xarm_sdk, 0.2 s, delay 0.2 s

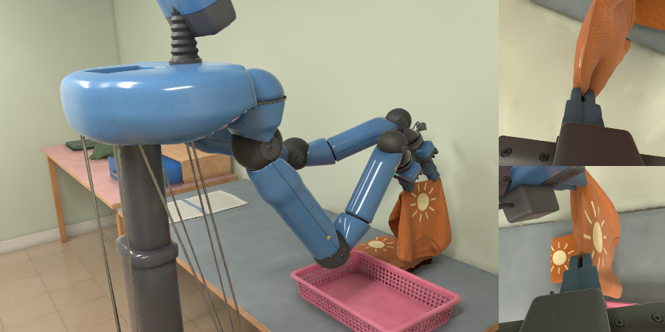R 633 -168 301, 64 28 -72, 18 -96 -21, 4. L 765 -152 302, 53 -17 -83, -4 97 -22, 4. Base. Camera -496 -1107 759, 51 82 -25, 84 -54 -6
right.set_servo_cartesian([633.2, -167.7, 300.6, -163.4, -41.5, -0.5])
right.set_gripper_position(33)
left.set_servo_cartesian([764.9, -151.7, 302.1, -164.9, 30.8, -169.9])
left.set_gripper_position(40)
base.move(0.0, 0.0, 0.0)

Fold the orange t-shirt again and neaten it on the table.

right.set_servo_cartesian([639.7, -184.7, 299.1, -164.0, -42.3, 0.0])
right.set_gripper_position(53)
left.set_servo_cartesian([770.9, -168.5, 299.5, -162.1, 32.6, -168.4])
left.set_gripper_position(53)
base.move(0.0, 0.1, 0.0)
